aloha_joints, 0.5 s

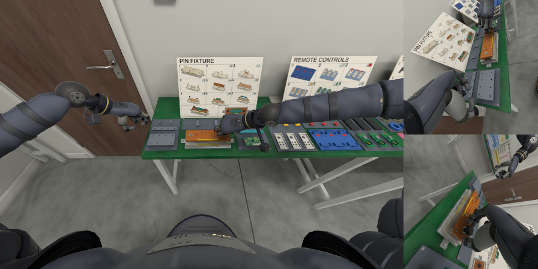R joints 112 44 -135 116 78 -13 -23, 506 -110 874, 45 2 -89, -3 100 1, 31, tips 15 24 125, 24 70 125, 7 69 125, -10 40 66, -21 39 60. L joints 62 70 -61 111 94 -60 -19, 493 261 925, 0 0 -100, -58 81 -1, 11, tips 18 -28 106, 17 -66 108, 7 -43 74, -10 -40 66, -21 -39 59. Torso joints 643. Base. Head 0 52. Camera 125 -1 1348, 62 0 -79, 0 -100 0
[1.081, 1.227, -1.062, 1.935, 1.639, -1.046, -0.336, 0.12, 0.018, -0.028, 0.106, 0.017, -0.066, 0.108, 0.007, -0.043, 0.074, -0.010, -0.040, 0.066, -0.021, -0.039, 0.059, 1.949, 0.768, -2.356, 2.021, 1.359, -0.219, -0.401, 0.32, 0.015, 0.024, 0.125, 0.024, 0.070, 0.125, 0.007, 0.069, 0.125, -0.010, 0.040, 0.066, -0.021, 0.039, 0.060, 0.643, 0.000, 0.000, 0.000, 0.000, 0.908]

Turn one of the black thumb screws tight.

[1.078, 1.229, -1.062, 1.934, 1.640, -1.042, -0.339, 0.12, 0.017, -0.028, 0.106, 0.017, -0.066, 0.108, 0.007, -0.043, 0.074, -0.010, -0.040, 0.066, -0.021, -0.039, 0.059, 1.670, 0.935, -2.039, 1.972, 1.890, -0.360, -1.408, 0.32, 0.014, 0.023, 0.125, 0.024, 0.071, 0.126, 0.007, 0.069, 0.125, -0.010, 0.041, 0.066, -0.021, 0.039, 0.060, 0.645, 0.000, 0.000, 0.000, -0.002, 0.908]
